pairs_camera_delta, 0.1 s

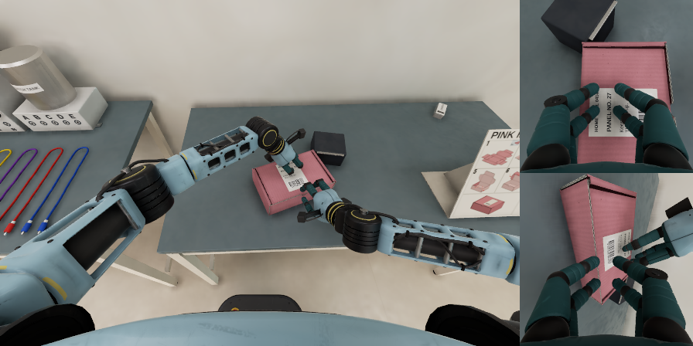R 150 61 621, -24 -24 94, -19 -94 -29, 17, tips 19 -16 131, 19 16 131, -19 16 131, -19 -16 131. L 115 -36 709, 50 31 81, 36 77 -52, 20, tips 19 18 131, 19 -18 131, -19 -17 131, -19 18 131. Base. Head 0 55. Camera 1463, 0 -57 -82

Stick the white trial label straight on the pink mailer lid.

R: position x=+5 y=+8 z=-10 rotation rx=-0.8 ry=+0.4 rz=-0.2 grip=-1 thumb thumb_x=+0 thumb_y=+0 thumb_z=+0 index index_x=+0 index_y=+0 index_z=+0 middle middle_x=+0 middle_y=+0 middle_z=+0 ring ring_x=+0 ring_y=+0 ring_z=+0 | L: position x=-1 y=+4 z=+6 rotation rx=-0.3 ry=-0.1 rz=-0.1 grip=+1 thumb thumb_x=+0 thumb_y=+0 thumb_z=+0 index index_x=+0 index_y=+0 index_z=+0 middle middle_x=+0 middle_y=-2 middle_z=+2 ring ring_x=+0 ring_y=+2 ring_z=+1 | base forward=+0 left=+0 turn_left=+0.0 | head pan=+0.1 tilt=-0.1
